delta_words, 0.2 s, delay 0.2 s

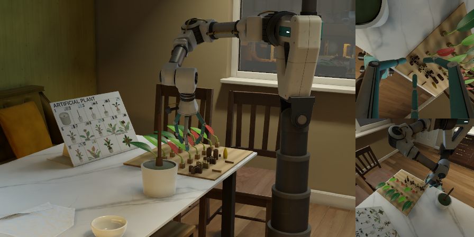R 49 554 2000, 4 96 27, 17 -27 95, 55, tips 0 -34 200, 29 17 200, -30 17 199. Base. Camera 698, 0 22 98, 100 -1 0

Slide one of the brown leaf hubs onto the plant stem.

R right 21 down 71 away 38 tipaway 1 cw 2 close 1t500500500i500500500m500500500 B500500500
